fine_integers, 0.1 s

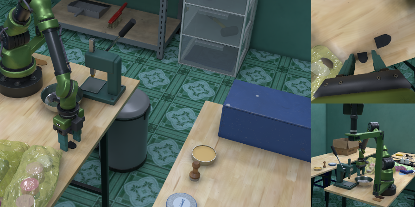R 328 -219 12, 0 0 -100, 25 97 0, 50. Camera 979 -1319 1176, -25 75 -62, 93 35 5
32820,-21877,1222,-4001,-31152,8,4999

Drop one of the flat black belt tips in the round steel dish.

32832,-21896,1207,-4011,-31154,54,2200
